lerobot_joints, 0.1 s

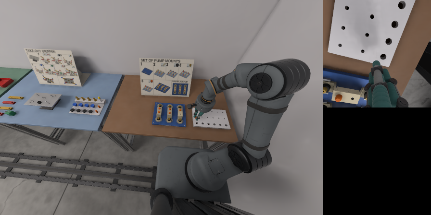R joints 68 -89 22 125 -11 39 43, 395 -39 926, 0 -1 -100, -50 -86 1, 14. Torso joints 765. Base. Head 5 56. Camera 10 175 1587, 56 5 -83, 9 -100 0
{"j1.pos": 67.5, "j2.pos": -89.1, "j3.pos": 21.6, "j4.pos": 125.0, "j5.pos": -11.0, "j6.pos": 39.0, "j7.pos": 42.6, "grip.pos": 11, "t1.pos": 764.7, "forward.pos": 0.0, "left.pos": 0.0, "turn_left.pos": 0.0, "pan.pos": 4.9, "tilt.pos": 56.0}

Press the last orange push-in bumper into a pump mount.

{"j1.pos": 60.5, "j2.pos": -89.5, "j3.pos": 23.4, "j4.pos": 120.1, "j5.pos": -11.0, "j6.pos": 42.2, "j7.pos": 48.4, "grip.pos": 0, "t1.pos": 764.7, "forward.pos": -0.1, "left.pos": -0.1, "turn_left.pos": 0.0, "pan.pos": 4.9, "tilt.pos": 56.0}
